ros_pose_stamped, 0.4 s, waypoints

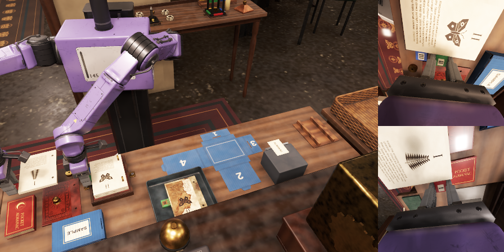R 538 -282 108, 0 0 -100, 96 27 0, 27. L 481 -75 49, 0 0 -100, 97 26 0, 27. Base. Camera 1093 243 869, -72 5 -69, 7 100 0
right_pose: {position: {x: 0.5380, y: -0.2821, z: 0.1076}, orientation: {x: 0.605, y: 0.796, z: -0.001, w: 0.001}}
right_gripper: {position: 0.0272}
left_pose: {position: {x: 0.4806, y: -0.0752, z: 0.0490}, orientation: {x: 0.608, y: 0.794, z: 0.000, w: 0.000}}
left_gripper: {position: 0.0272}
base: {forward: 0.0000, left: 0.0000, turn_left: 0.000}

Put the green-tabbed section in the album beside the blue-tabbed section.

right_pose: {position: {x: 0.5368, y: -0.2821, z: 0.1087}, orientation: {x: 0.610, y: 0.792, z: 0.001, w: -0.002}}
right_gripper: {position: 0.0001}
left_pose: {position: {x: 0.4803, y: -0.0751, z: 0.0471}, orientation: {x: 0.607, y: 0.794, z: 0.000, w: -0.001}}
left_gripper: {position: 0.0002}
base: {forward: -0.0001, left: 0.0000, turn_left: 0.000}
